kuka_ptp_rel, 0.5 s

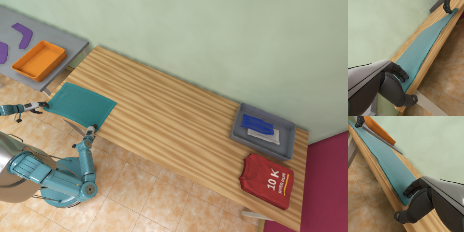R joints 1 58 -22 131 20 -42 32, 425 -230 9, 25 11 -96, 88 40 28, 50, tips 15 14 124, 21 78 125, 4 80 125. L joints -1 60 -24 133 15 -42 38, 412 227 8, 26 -11 -96, -88 39 -28, 48, tips 15 -16 124, 21 -79 125, 4 -80 125. Torso joints 262. Base. Camera 206 -881 1296, 43 12 -90, 41 -91 8

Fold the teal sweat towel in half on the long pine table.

R: PTP_REL {A1 -11.53, A2 -2.47, A3 6.12, A4 1.46, A5 -9.72, A6 8.87, A7 2.44}
R: GRIP(34.6)
R: SET_thumb({thumb_x 0.2, thumb_y 6.6, thumb_z 0.1})
R: SET_index({index_x 0.1, index_y -6.9, index_z 0.0})
R: SET_middle({middle_x 0.0, middle_y -6.5, middle_z 0.1})
L: PTP_REL {A1 -8.72, A2 -2.27, A3 4.52, A4 -0.24, A5 -9.82, A6 8.32, A7 3.69}
L: GRIP(35.0)
L: SET_thumb({thumb_x 0.2, thumb_y -5.3, thumb_z 0.0})
L: SET_index({index_x -0.1, index_y 6.4, index_z 0.2})
L: SET_middle({middle_x 0.0, middle_y 6.2, middle_z 0.1})
